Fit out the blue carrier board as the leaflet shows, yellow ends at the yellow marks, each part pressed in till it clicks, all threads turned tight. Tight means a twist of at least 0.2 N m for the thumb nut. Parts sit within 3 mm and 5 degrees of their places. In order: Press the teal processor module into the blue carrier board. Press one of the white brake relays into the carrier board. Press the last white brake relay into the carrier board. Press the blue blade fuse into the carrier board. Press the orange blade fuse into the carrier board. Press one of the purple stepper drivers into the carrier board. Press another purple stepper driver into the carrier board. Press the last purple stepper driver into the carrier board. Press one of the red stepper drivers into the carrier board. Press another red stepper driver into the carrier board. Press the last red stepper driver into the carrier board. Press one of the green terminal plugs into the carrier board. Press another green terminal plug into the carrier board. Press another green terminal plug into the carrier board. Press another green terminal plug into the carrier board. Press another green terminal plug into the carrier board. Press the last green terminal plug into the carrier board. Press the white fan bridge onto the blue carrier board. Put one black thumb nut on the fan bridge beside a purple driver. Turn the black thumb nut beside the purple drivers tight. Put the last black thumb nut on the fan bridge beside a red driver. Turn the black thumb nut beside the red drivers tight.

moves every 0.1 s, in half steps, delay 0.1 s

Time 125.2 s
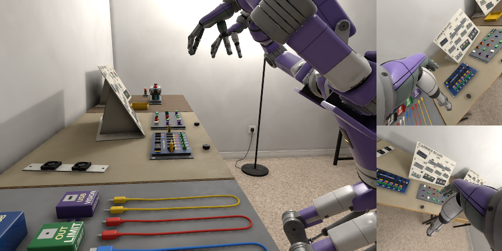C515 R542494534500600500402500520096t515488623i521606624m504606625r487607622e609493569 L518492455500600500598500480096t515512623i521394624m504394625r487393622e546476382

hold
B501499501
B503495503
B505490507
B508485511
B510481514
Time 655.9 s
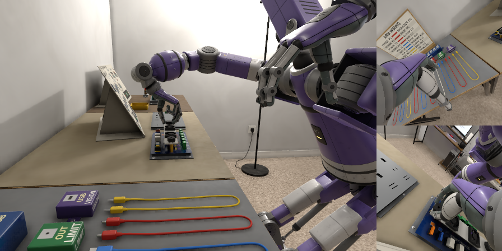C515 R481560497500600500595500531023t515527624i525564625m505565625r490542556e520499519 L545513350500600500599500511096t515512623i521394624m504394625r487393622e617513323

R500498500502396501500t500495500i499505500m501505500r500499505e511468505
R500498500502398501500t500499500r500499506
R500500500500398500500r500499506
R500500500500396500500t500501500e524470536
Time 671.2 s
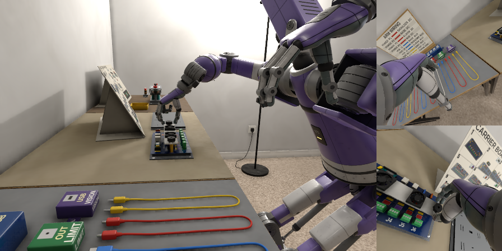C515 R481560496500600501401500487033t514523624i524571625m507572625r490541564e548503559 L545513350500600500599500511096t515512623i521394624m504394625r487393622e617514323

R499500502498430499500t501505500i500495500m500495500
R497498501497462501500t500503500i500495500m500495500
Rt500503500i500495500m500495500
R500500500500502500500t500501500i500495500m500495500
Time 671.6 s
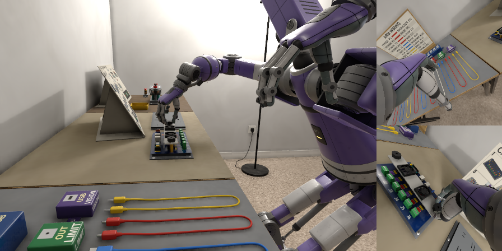C515 R481560497500600500414500448022t515528624i524565626m507565625r490540566e554505563 L545513350500600500599500511096t515512623i521394624m504394625r487393622e617513323

R500500500500506500500t500499500i500500499m500495500
Rt500508498i499496498m500497498
R500502500500518500500t502521494i498490497m499492496r500500497
R502502501500542500500t502525492i498488497m499491495
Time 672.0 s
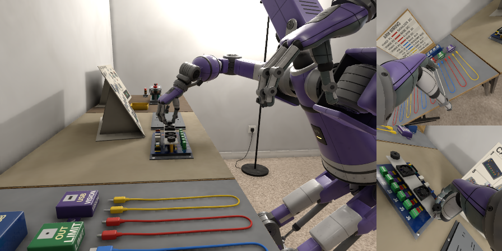C515 R481560497500600500412500452019t515528624i524564625m507563625r490540566e554505563 L545513350500600500599500511096t515512623i521394624m504394625r487393622e617513323

R500500500500560500500t503523492r500500497
R500500500500566500500i498487496m500490496r500500497
R498500499500564500500t507522492r500500497e469480476
R497500501500566500500t509525491i498486495m500488495
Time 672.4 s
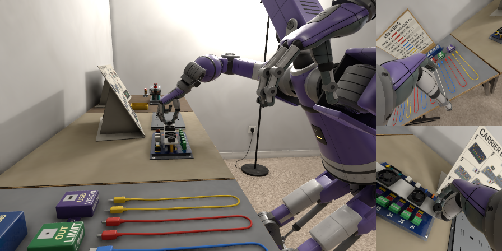C515 R481560497500600500400500492016t510531623i524562625m506563625r490541562e550504561 L545513350500600500599500511096t515512623i521394624m504394625r487393622e617513323

R499500502500566500500t512528489i497486495m499486494r500500497
R499500502500566500500t515531487i497485495m498484493
R500500500500568500500t517531487r500501497
R500500500501566498500t519530487i496485494e454484450
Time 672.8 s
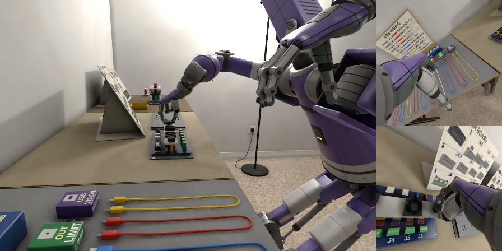C515 R481560497499600500408500539012t505533622i525560625m505560624r490541558e542500554 L545513350500600500599500511096t515512623i521394624m504394625r487393622e617514323

R500498500501550498500t522530487i495484493
R500498496500524500500t514527489i496485494r500501499
Rt513529488i497481493m501490496
hold
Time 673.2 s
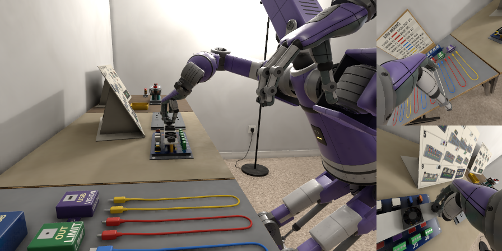C515 R482561498500600500422500563005t505537621i524562626m505554622r490542557e536498547 L545513350500600500599500511096t515512623i521394624m504394625r487393622e617514323

Rm500491496r500501499
Rt513519492i495485494m500494497r500501500
R496500489t511502500i496497498m500506501r500499504
Rt507484504i499509500m501517503r500499505
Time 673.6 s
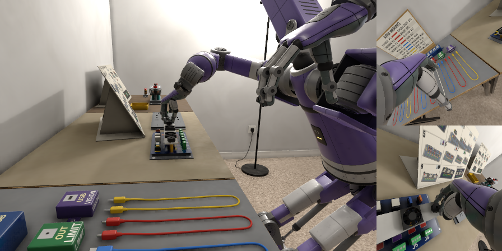C515 R481561498500600501423499564001t504541620i526561626m505553622r490543556e536498547 L545513350500600500599500511096t515512623i521394624m504394625r487393622e617514323

Rt506479504i500513500m501517503r500497507
Rt509477503i500514500m501519502r500498507
Rt512484501i499508500m500509501r500499505
Rt506495500i499502500m500504500
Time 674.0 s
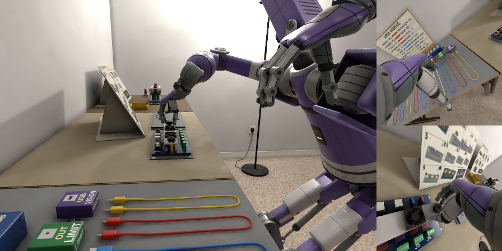C515 R481561496500600500422500563039t511520624i525574625m506573625r490540565e535498546 L545513350500600500599500511096t515512623i521394624m504394625r487393622e617514323

Rt503501500
Rt499503500i499500500
R500492500t499500500i500502500m500502500
R500478500
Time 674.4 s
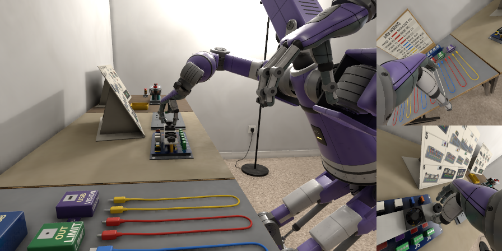C515 R481560497500600500422500563042t515518624i523575625m506575625r490540566e536498547 L545513350500600500599500511096t515512623i521394624m504394625r487393622e617514323

R503454503
R506428507
R517414521t500494500i500506500m500506500
R531414539t500493500i500508500m500507500e545472532
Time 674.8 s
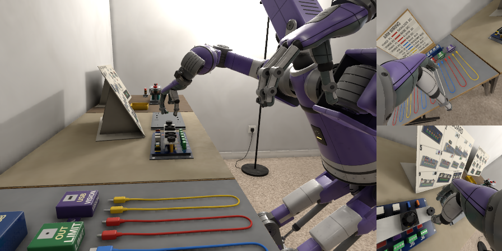C515 R482549498499600500422500563045t515517624i524577625m506577625r490540566e538495548 L545513350500600500599500511096t515512623i521394624m504394625r487393622e617514323

R547430557e556496548
R559446571i500503500e565524561
R562464579e569544562
R561472581t500499500e571550557
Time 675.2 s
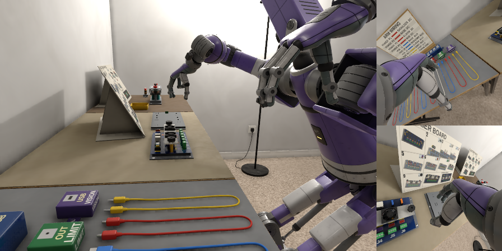C515 R492535511499600500422500563059t515510624i524584626m506584625r490540566e549494558 L545513350500600500599500511096t515512623i521394624m504394625r487393622e617514323

R555478569e564540543
R545482557e553530529
R533488540e538522518
R519494526e525516513
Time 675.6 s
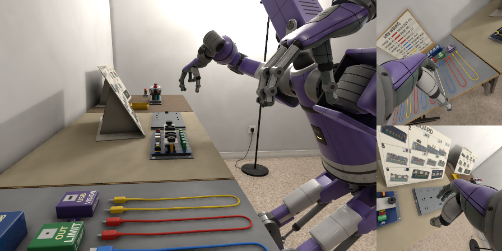C515 R503530524499600500422500563059t515509624i524584626m506584625r490540566e563503568 L545513350500600500599500511096t515512623i521394624m504394625r487393622e617514323

R509496515e511508505
hold
hold
hold
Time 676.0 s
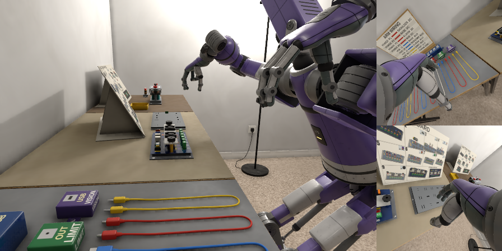C515 R505529527500600500422500563059t515509624i524584626m506584625r490540566e567506569 L545513350500600500599500511096t515512623i521394624m504394625r487393622e617514323

hold
hold
hold
hold
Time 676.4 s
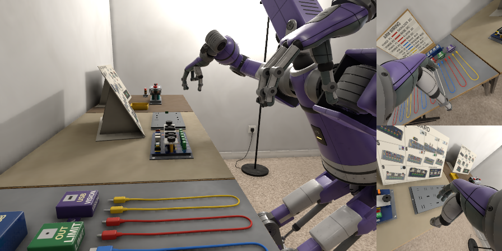C515 R505529527500600500422500563059t515509624i524584626m506584625r490540566e567505569 L545513350500600500599500511096t515512623i521394624m504394625r487393622e617514323

hold
hold
hold
hold
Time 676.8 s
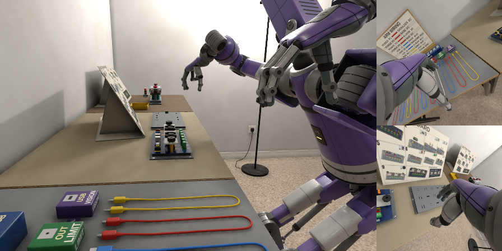C515 R505529527500600500422500563059t515509624i524584626m506584625r490540566e567505569 L545513350500600500599500511096t515512623i521394624m504394625r487393622e617514323

done
